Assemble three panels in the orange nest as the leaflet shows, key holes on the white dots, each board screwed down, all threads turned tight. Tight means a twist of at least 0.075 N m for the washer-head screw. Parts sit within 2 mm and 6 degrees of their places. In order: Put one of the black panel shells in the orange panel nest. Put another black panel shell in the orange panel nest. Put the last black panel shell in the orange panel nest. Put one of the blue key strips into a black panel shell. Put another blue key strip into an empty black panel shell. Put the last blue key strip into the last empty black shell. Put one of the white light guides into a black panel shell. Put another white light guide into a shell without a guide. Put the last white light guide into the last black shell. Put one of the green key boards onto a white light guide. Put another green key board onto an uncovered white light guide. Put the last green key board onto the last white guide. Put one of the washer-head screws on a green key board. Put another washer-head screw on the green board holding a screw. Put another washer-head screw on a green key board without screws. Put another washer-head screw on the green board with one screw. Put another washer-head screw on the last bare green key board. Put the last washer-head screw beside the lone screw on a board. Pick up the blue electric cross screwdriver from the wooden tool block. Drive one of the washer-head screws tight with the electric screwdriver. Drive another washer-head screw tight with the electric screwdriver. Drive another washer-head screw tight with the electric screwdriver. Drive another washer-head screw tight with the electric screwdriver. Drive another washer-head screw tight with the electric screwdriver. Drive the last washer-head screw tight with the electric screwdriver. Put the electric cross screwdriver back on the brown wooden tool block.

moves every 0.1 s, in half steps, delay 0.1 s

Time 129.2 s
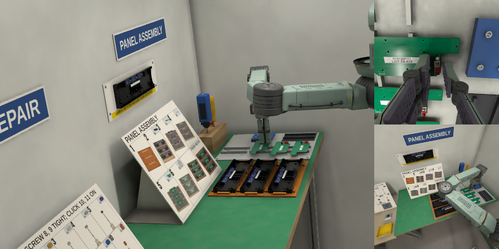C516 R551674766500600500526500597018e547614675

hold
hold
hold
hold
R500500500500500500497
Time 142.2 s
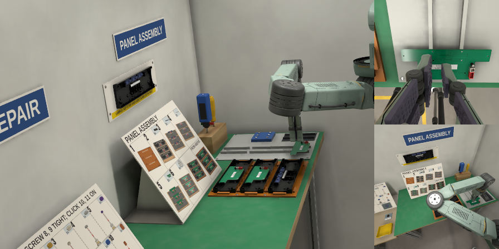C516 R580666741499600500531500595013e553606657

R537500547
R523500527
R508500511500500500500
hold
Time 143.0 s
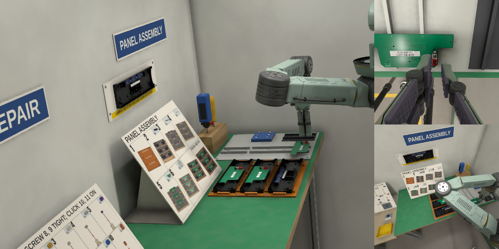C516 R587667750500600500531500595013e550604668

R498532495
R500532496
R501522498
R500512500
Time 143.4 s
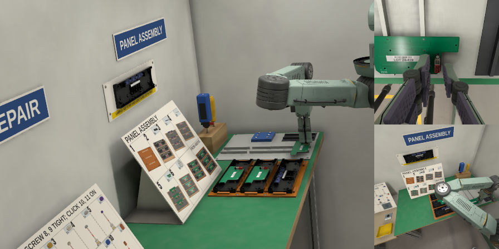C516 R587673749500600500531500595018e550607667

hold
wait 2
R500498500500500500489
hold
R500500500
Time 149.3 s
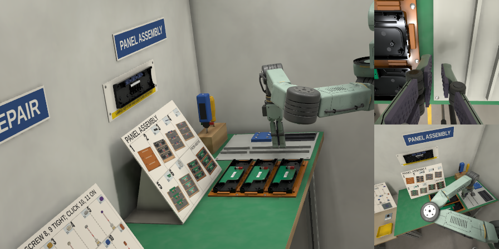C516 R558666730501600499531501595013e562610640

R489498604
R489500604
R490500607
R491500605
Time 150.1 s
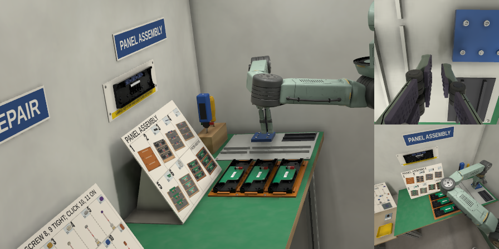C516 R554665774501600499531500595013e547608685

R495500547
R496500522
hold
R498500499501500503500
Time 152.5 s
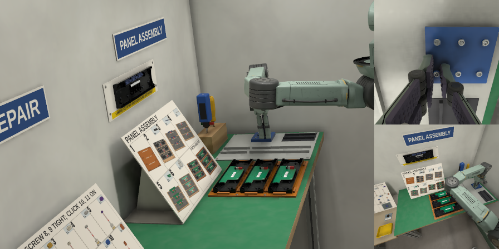C516 R553674781501600501531499595009e546612690

hold
R500502500500500500497
hold
hold
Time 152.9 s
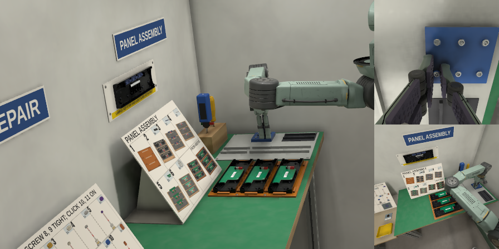C516 R553674781501600501531499595008e546612690

R500498500
R500494500
R500484500
R500474500
R492470480
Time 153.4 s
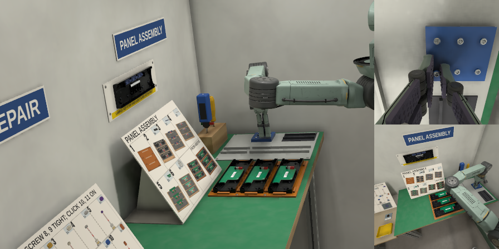C516 R553671781501600501531499595008e546611690

R477472446
R465480418
R461490407
R458498404
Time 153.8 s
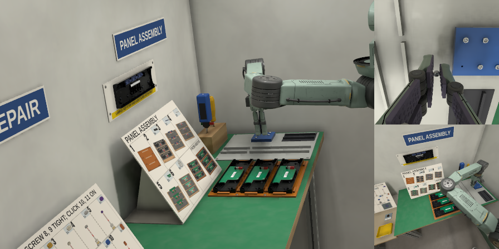C516 R546667765501600501531499595008e548609674

R459500406
R457498401497500501500
R458498404
R458498404
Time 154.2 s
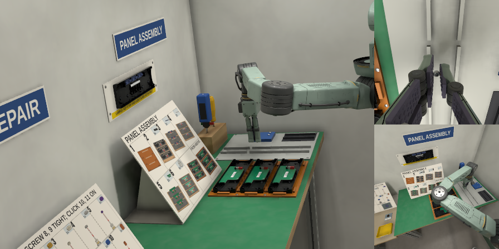C516 R538666744501600501531499595008e554610655

R460498405e536510426
R458498404e539512430
R457498405e539512434
R456498403499500502500
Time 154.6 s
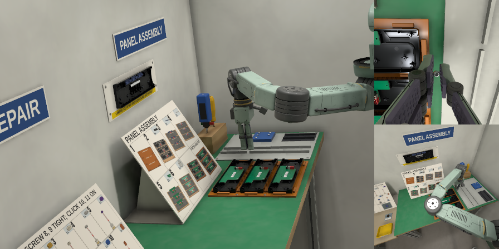C516 R529666724501600501531499595008e562612640

R459498402
R461502407
R463506417
R471518437
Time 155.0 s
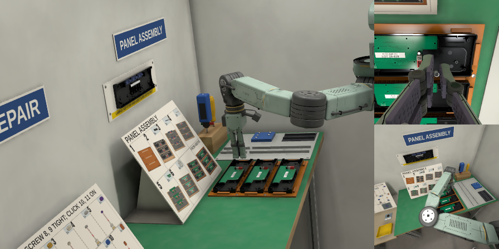C516 R520666704500600501531499595008e571614629

R486530469
R495528491
R500514500
hold
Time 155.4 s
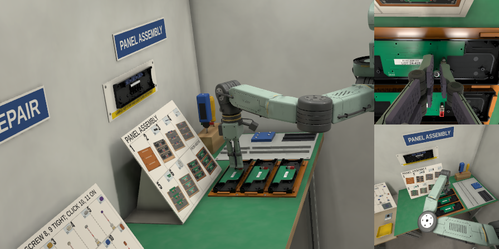C516 R519671700500600501531499595008e573616627

hold
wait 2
R500502500
R500506500
hold
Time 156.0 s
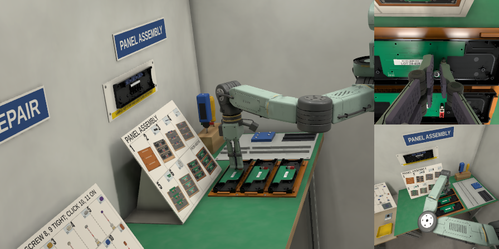C516 R519672700500600500531500595008e573617627

hold
hold
R500500500500500500505
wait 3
R500488500500500500505
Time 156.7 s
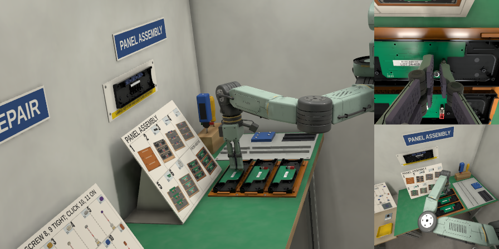C516 R519672700500600500531500595011e573617627

R500468500
R506462523500500500497
R520474568
R529492599
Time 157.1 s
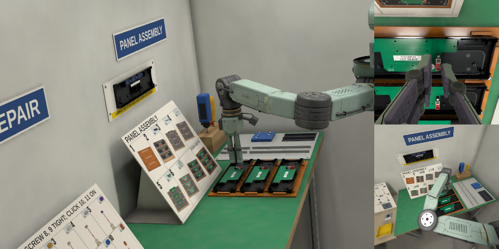C516 R521666706500600500531500595010e570613630

R531502609
R531504609
R531504609
R530504606
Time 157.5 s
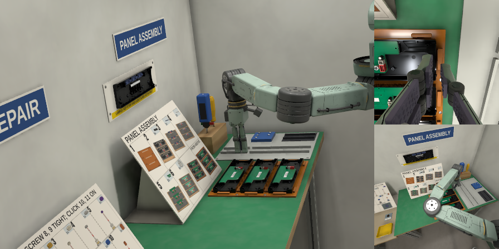C516 R527666730500600500531500595010e559612645

R530504606
R529504604
R532504607
R531504609
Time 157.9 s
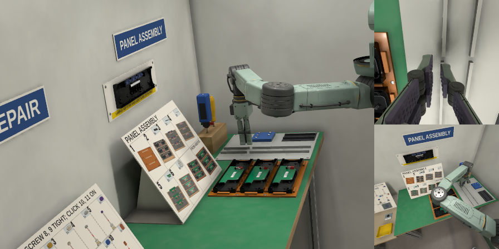C516 R533667753500600500531500595010e550610664

R531504609
R529504604
R527504598
R526504584
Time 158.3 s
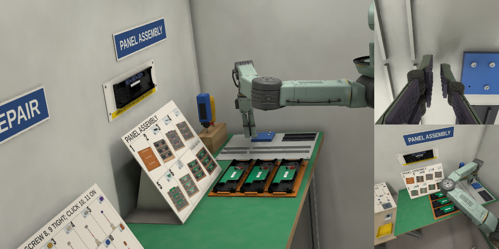C516 R540668776500600500531500595010e546610686

R518502558
R509500536
R502500514
hold
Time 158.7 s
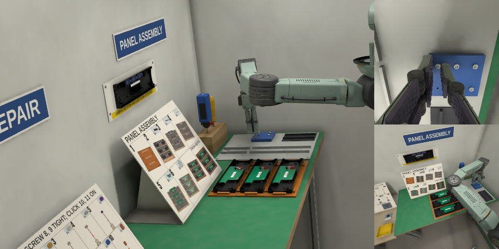C516 R542669784500600500531500595010e546610694

hold
hold
hold
R502512501502500501504
R502526501
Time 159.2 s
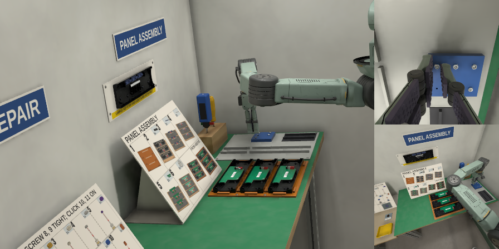C516 R542669784500600500531500595010e546611694

R500530500502500501500
R500524500
hold
R500504500
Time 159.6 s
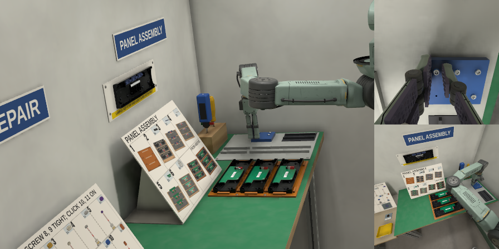C516 R542674784499600501531499595014e545613693

hold
hold
R500502500500500500492
hold
hold
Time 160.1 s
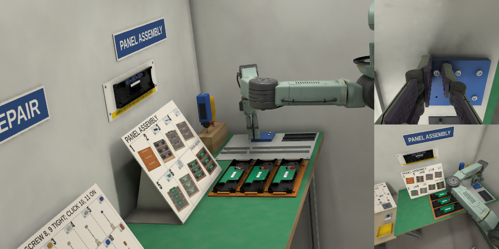C516 R543674784499600501531499595009e545613693

hold
hold
R500500500502500501497
hold
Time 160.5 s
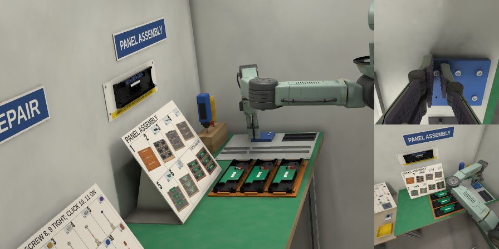C516 R543674784499600502531499595008e545613693

hold
R499498502
R499492502
R500482500
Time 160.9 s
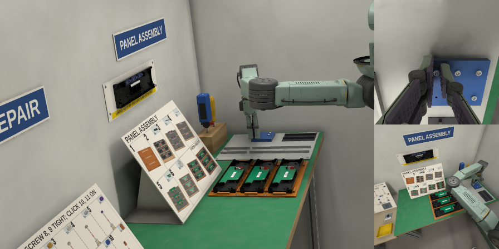C516 R543674785499600502531498595008e545613693

R500470500
R494470477
R482476438498500499500
R473484406
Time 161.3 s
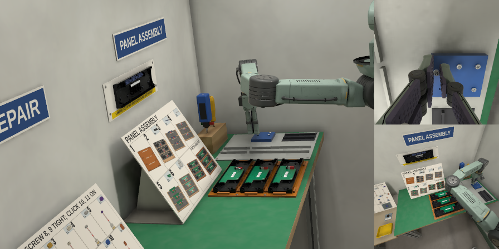C516 R541668778499600502531499595008e546610687

R471492396e511506401
R472498395
R470500394
R468498393
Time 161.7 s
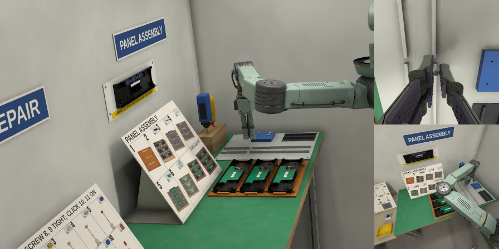C516 R534667756499600502531498595008e550611665

R470498394
R471500396
R471500396498500499500
R471498396
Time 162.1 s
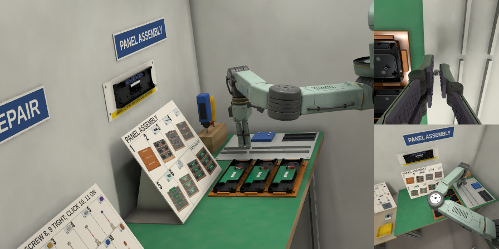C516 R528666733499600502531498595008e558612647

R469498391
R471500396498500499500
R469500396
R468498393
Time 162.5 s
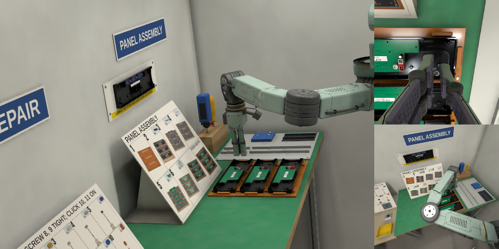C516 R522666710500600501531499595008e568613632

R471498392497500501500
R472502399
R473506402
R478516427498500499500
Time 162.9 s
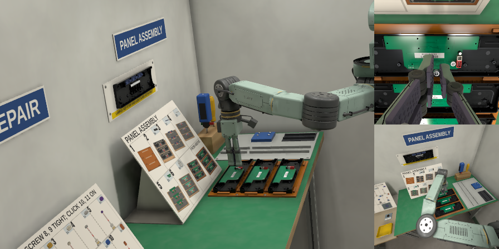C516 R516666688500600501532499595008e578614622

R488530461
R498530490
R500516500
hold
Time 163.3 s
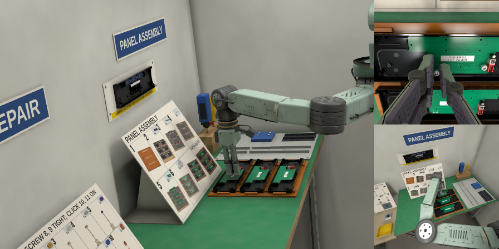C516 R515671683500600500532500595008e580617621

hold
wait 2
R500504500502500501500
R500506500
R500508500503500499500
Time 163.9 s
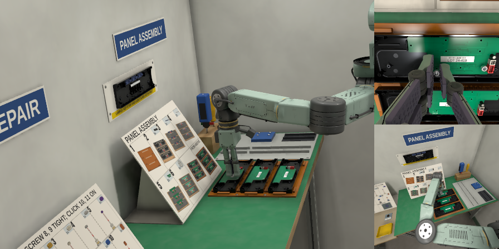C516 R515672683500600501532499595008e580617620

R500508500
hold
hold
hold
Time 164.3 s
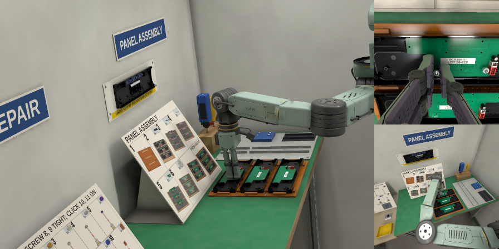C516 R515673683500600502532498595008e580618620

R500500500500500500506
hold
hold
hold
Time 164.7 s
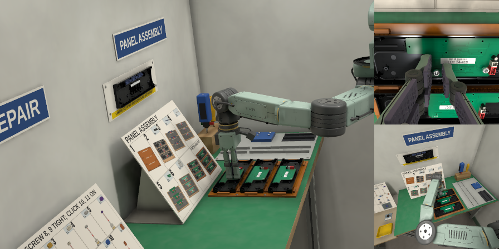C516 R515673683500600502532498595014e580618620

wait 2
R500488500
R500468500
R509464522
R525476566
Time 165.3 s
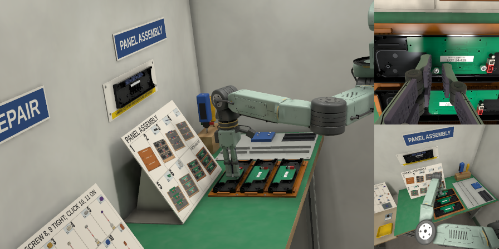C516 R515669683500600502531499595014e580615621

R538490599
R542498605e456500541
R544500606
R541502603500500500500
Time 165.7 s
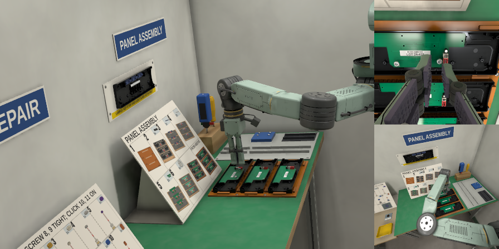C516 R523667703500600501532499595014e571614629

R540502604
R540502604
R544504606
R543504603
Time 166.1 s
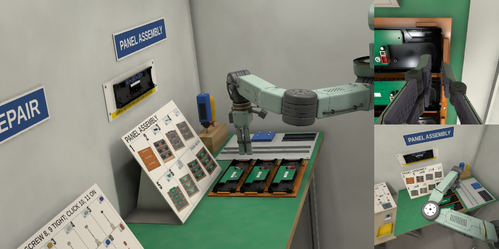C516 R531667726500600501532499595014e560612642

R542502605500500500500
R542500605
R542502605
R542502605
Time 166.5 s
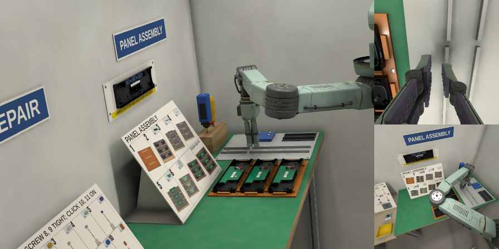C516 R540668749500600500532500595014e551611661

R542502605
R542502605500500500500
R541502603
R539502597
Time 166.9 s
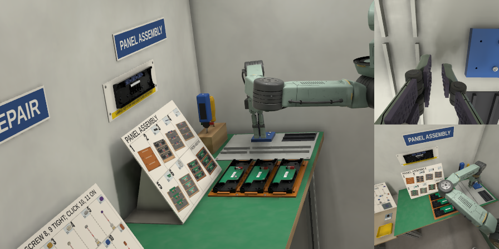C516 R549668771500600500531500595014e546609684

R533502583
R524500561
R514500536
R506500514
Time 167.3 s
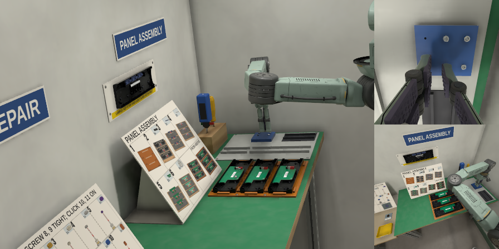C516 R555669787500600500531501595014e546609698

hold
hold
hold
hold
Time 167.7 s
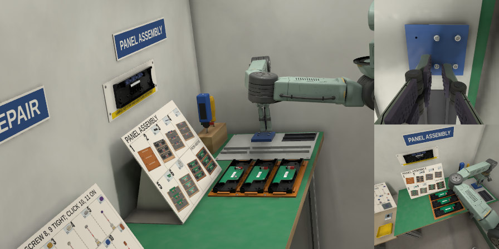C516 R556669788500600500531500595014e546609698

R499512502498500499500
R499524502496500500500
R500528500
R500524500
